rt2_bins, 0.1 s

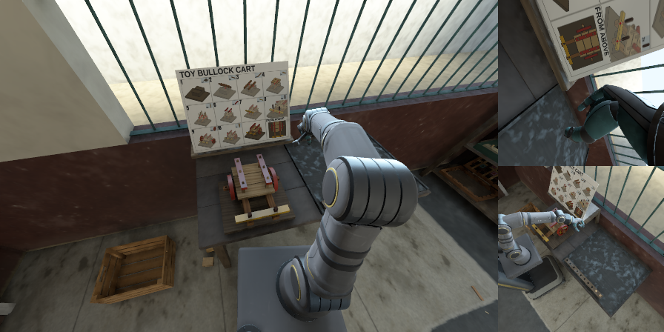R 549 -102 989, 9 -43 -90, 98 21 -1, 23, tips 13 14 104, 13 64 105, 5 36 63. Base. Camera 17 156 1448, 65 -2 -76, -3 -100 0

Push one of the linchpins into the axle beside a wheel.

0 127 109 124 128 128 128 182 128 128 128 128 128 128 128 128 128 128 128 128
